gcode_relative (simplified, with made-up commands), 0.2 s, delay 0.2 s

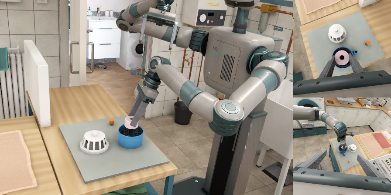R 443 -131 408, 47 50 -73, 82 -56 14, 128. L 624 15 123, 34 -12 -93, -32 -95 0, 53. Camera 1203 948 703, -52 -76 -39, -84 53 9

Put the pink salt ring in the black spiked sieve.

T2 G91 G1 X0.5 Y-0.5 Z-9.8 A0.0 B0.0 C0.0 S43.4
